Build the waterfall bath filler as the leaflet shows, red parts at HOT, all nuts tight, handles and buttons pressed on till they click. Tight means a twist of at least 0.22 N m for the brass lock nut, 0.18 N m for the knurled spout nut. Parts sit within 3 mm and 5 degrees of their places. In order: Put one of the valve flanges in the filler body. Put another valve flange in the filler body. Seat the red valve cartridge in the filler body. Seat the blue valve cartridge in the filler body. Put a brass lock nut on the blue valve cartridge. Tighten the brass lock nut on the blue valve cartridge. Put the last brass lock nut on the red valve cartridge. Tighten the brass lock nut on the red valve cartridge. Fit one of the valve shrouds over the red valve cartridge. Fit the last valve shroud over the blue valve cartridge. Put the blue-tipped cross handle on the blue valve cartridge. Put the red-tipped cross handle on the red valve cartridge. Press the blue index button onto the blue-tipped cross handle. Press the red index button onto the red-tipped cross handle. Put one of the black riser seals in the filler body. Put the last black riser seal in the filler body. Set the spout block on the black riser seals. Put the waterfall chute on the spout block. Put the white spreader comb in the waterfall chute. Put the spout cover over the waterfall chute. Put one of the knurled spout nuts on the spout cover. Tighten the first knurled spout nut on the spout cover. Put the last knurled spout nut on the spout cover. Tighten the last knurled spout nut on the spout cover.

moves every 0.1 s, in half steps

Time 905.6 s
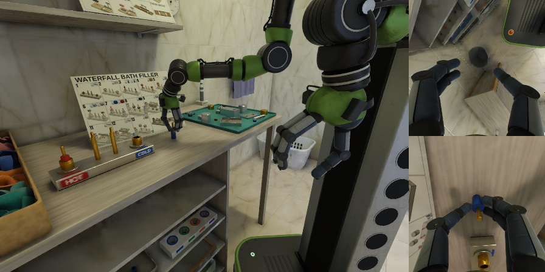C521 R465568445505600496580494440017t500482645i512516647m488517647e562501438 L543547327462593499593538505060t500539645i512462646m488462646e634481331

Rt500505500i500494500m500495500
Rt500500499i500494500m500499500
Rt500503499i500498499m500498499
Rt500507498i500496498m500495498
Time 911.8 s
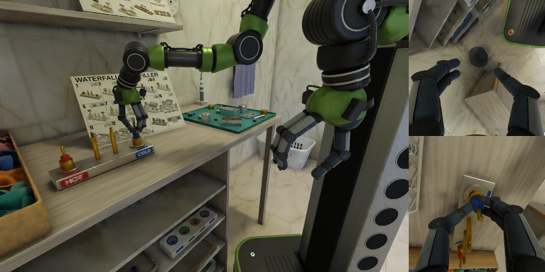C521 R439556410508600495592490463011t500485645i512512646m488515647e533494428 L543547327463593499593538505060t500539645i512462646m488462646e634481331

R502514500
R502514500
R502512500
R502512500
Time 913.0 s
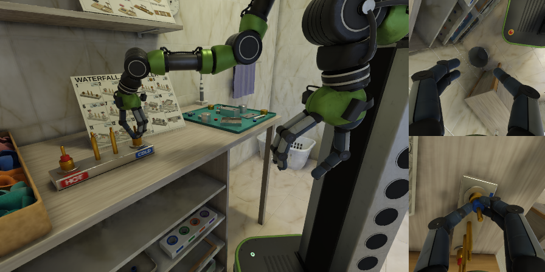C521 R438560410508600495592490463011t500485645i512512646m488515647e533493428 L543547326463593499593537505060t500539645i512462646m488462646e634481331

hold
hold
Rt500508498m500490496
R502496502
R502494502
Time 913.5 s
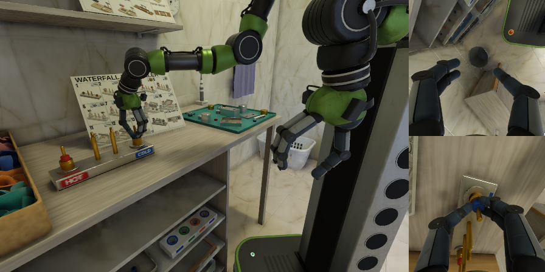C521 R439560410508600495592491463011t500485645i512512646m488514646e533493428 L543547326463593499593538505060t500539645i512462646m488462646e634481331

R502494500
R500494498500500502500
R500500498
R502506498
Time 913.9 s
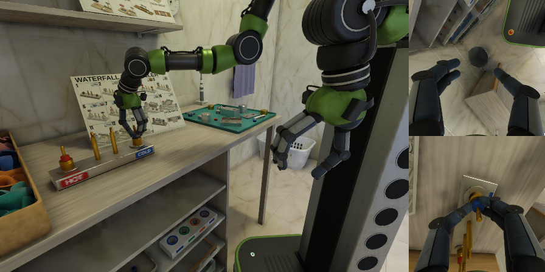C521 R438560410508600495592491463011t500485645i512512646m488514646e533494428 L543547327462593499593538505060t500539645i512462646m488462646e634481331

R502510498
R502514498
R502514500
hold
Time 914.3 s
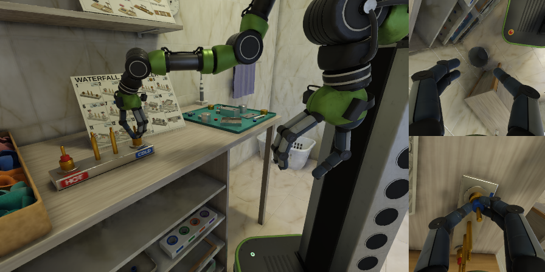C521 R438560410507600495592492463011t500485645i512512646m488514646e533493428 L543547327462593499593538504060t500539645i512462646m488462646e634481331

R500500500
hold
hold
hold
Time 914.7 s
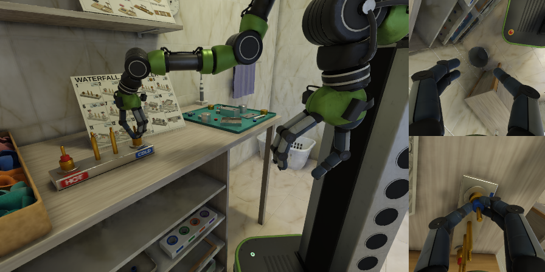C521 R438560410508600496592491463011t500485645i512512646m488514646e533494428 L543547327462593499593538505060t500539645i512462646m488462646e634481331

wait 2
R502502498500500502500
R502502498500500506500
R502504498499500508500
R502506498
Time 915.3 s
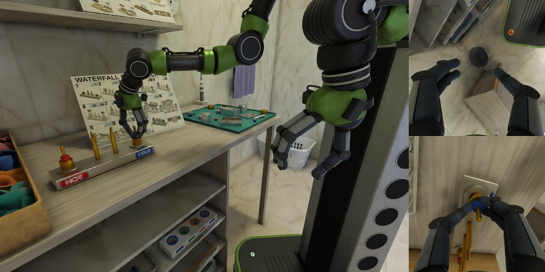C521 R439560409505600496593493463011t500485645i512512646m488514646e534494428 L543547327462593499593538505060t500539645i512462646m488462646e634481331

hold
R500504498t500509497i500494499
R498502498
R500502500
R502504500
hold
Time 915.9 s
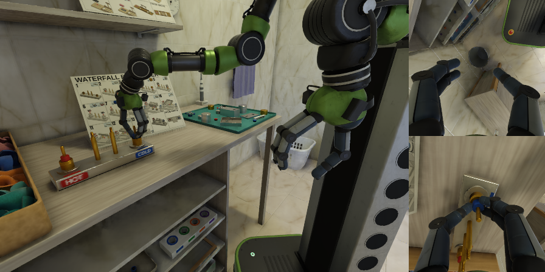C521 R439560409504600496593494463011t500485645i512512646m488514646e535494429 L543547327462593499593538505060t500539645i512462646m488462646e634481331

R502506500
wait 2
R502504502
hold
R502502502
R502500500
R504500500
hold
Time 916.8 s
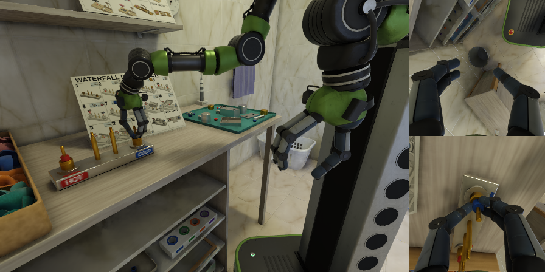C521 R439560409504600495593494463011t500485646i512512646m488514646e535495429 L543547326462593499593538505060t500539645i512462646m488462646e634481331

R500498498
R500500498
R502502498
R502504496
R500506496t500510496i500496499m500491497
hold
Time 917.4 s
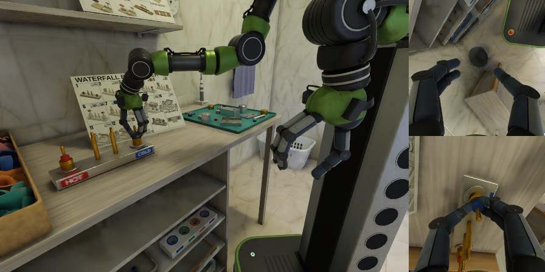C521 R439560409504600496593495463011t500485646i512512646m488514646e535494429 L543547327462593499593538504060t500539645i512462646m488462646e634481331

R500504496
R498502496
R498500498
R500502500
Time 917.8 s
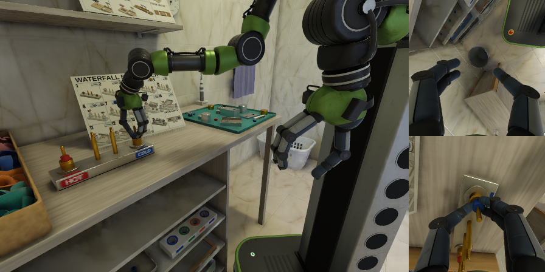C521 R439560409504600496593494463011t500485645i512512646m488514646e535494428 L543547327462593499593538504060t500539645i512462646m488462646e634481331

R500504500
hold
R502506500
R500506500
R498504500
R496502502
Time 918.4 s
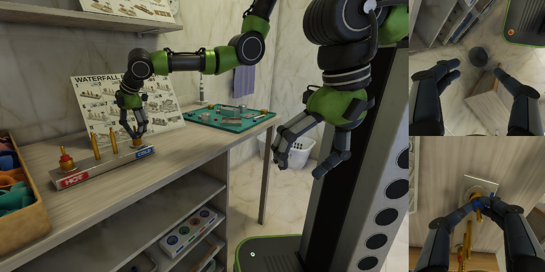C521 R438560409504600495593494463011t500485645i512513646m488514646e535494429 L543547327462593499593538505060t500539645i512462646m488462646e634481331

hold
R500500502
hold
R502502502
R502504500
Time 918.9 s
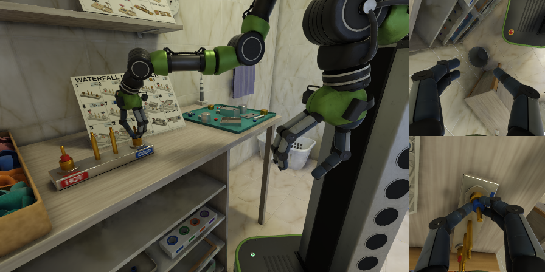C521 R438560410504600495593494463011t500485645i512513646m488515647e535494429 L543547326462593499593538505060t500539645i512462646m488462646e634481331

hold
R502506500
R502504504
R502502506
hold
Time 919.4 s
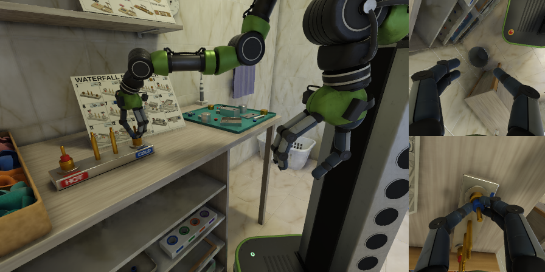C521 R438560410504600495593494463011t500485645i512513646m488515647e535494429 L543547326462593499593538505060t500539645i512462646m488462646e634481331

R504500504
R506500502
R506500504
R506498502
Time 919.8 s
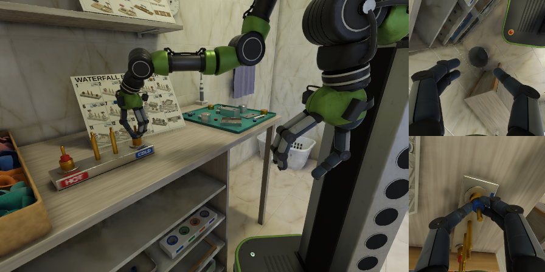C521 R439560410504600495593494463011t500485645i512513647m488515647e536495429 L543547326463593499593538505060t500539645i512462646m488462646e634481331

R506498500
R506502498
R504504498
R504506498
